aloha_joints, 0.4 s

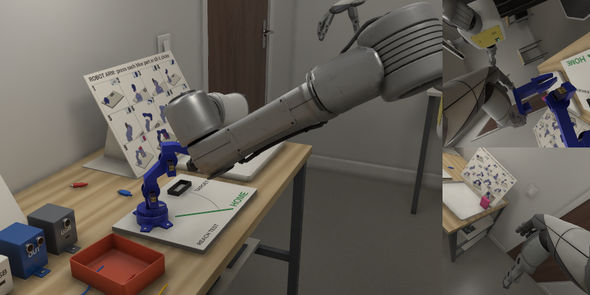R joints 64 106 -49 115 -77 59 -165, 498 -360 302, 1 0 -100, 96 29 1, 104, tips 9 -10 133, 25 112 135, 6 113 135, -11 113 131. L joints 56 102 -89 95 10 74 -22, 531 426 237, 72 -64 -27, 66 75 -2, 38, tips 13 -14 134, 16 -88 135, 7 -49 67, -12 -47 60. Torso joints 706. Camera 52 1268 545, 45 -81 -36, -87 -48 0
[0.982, 1.788, -1.555, 1.657, 0.182, 1.298, -0.388, 0.37, 0.013, -0.014, 0.134, 0.016, -0.088, 0.135, 0.007, -0.049, 0.067, -0.012, -0.047, 0.060, 1.115, 1.854, -0.856, 2.011, -1.351, 1.029, -2.888, 1.00, 0.009, -0.010, 0.133, 0.025, 0.112, 0.135, 0.006, 0.113, 0.135, -0.011, 0.113, 0.131, 0.706]

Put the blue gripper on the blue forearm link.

[0.940, 1.701, -1.564, 1.504, 0.169, 1.456, -0.480, 0.22, 0.014, -0.057, 0.122, 0.021, -0.046, 0.123, 0.007, -0.049, 0.068, -0.012, -0.046, 0.060, 1.115, 1.856, -0.856, 2.013, -1.351, 1.029, -2.888, 1.00, 0.009, -0.010, 0.133, 0.025, 0.112, 0.135, 0.007, 0.113, 0.135, -0.011, 0.113, 0.131, 0.706]
